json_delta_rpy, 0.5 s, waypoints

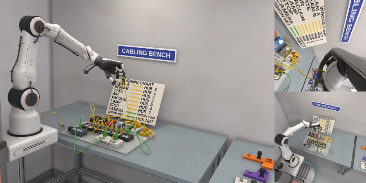R 585 -241 332, -22 -75 -62, 96 -28 1, 0, tips 25 51 154, 27 80 156, 9 64 88, -15 61 79, -31 60 72. Base. Camera -796 -1127 671, 85 48 -22, 50 -87 6

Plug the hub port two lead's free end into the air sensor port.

{"arm": {"position": {"x": -18.1, "y": -88.9, "z": 6.0}, "rotation": {"roll": -5.4, "pitch": 2.1, "yaw": 1.1}, "thumb": {"thumb_x": 5.0, "thumb_y": 23.0, "thumb_z": -12.0}, "index": {"index_x": 3.2, "index_y": -20.3, "index_z": -12.2}, "middle": {"middle_x": 0.0, "middle_y": 0.2, "middle_z": -0.2}, "ring": {"ring_x": -0.3, "ring_y": 0.3, "ring_z": -0.9}, "little": {"little_x": 0.8, "little_y": 0.3, "little_z": -0.6}}, "base": {"forward": -0.1, "left": -0.1, "turn_left": 0.0}}
